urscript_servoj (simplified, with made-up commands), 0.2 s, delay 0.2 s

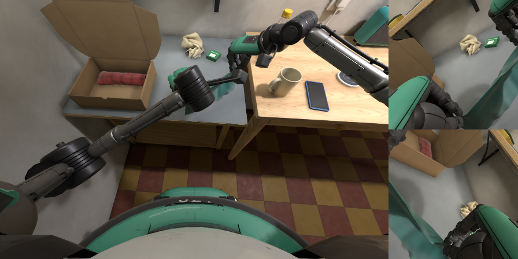R joints 61 51 -56 101 69 -54 -13, 569 -144 167, 17 -1 -99, 61 79 10, 0, tips 16 38 125, 21 51 126, 4 53 126, -12 47 121, -28 49 110. L joints 41 16 -58 122 -8 -109 70, 450 13 167, 18 0 -98, -95 -28 -17, 0, tips 15 -37 125, 21 -50 126, 3 -47 125, -13 -47 122, -27 -49 109. Torso joints 232. Base. Head 0 55. Camera 129 0 542, 45 0 -89, 0 -100 0
right: servoj([1.0575, 0.8838, -0.9729, 1.7603, 1.2100, -0.9450, -0.2301])
right: rq_move(255)
right: set_thumb([0.016, 0.038, 0.125])
right: set_index([0.021, 0.051, 0.126])
right: set_middle([0.004, 0.053, 0.126])
right: set_ring([-0.012, 0.047, 0.121])
right: set_little([-0.028, 0.049, 0.110])
left: servoj([0.7104, 0.2870, -1.0077, 2.1252, -0.1402, -1.9014, 1.2256])
left: rq_move(255)
left: set_thumb([0.015, -0.037, 0.125])
left: set_index([0.021, -0.050, 0.126])
left: set_middle([0.003, -0.047, 0.125])
left: set_ring([-0.013, -0.047, 0.122])
left: set_little([-0.027, -0.049, 0.109])
set_torso([0.232])
set_base([0.000, 0.000, 0.0000])
set_head([0.0012, 0.9592])

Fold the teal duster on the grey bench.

right: servoj([1.0887, 0.8143, -0.9816, 1.6539, 1.3011, -0.9386, -0.4927])
right: set_thumb([0.019, 0.069, 0.110])
right: set_index([0.019, 0.033, 0.117])
right: set_middle([0.004, 0.045, 0.122])
left: servoj([0.6987, 0.2171, -1.0551, 2.0921, -0.2590, -1.9806, 1.3330])
left: set_thumb([0.019, -0.070, 0.110])
left: set_index([0.019, -0.033, 0.118])
left: set_middle([0.005, -0.041, 0.121])
left: set_little([-0.027, -0.050, 0.109])
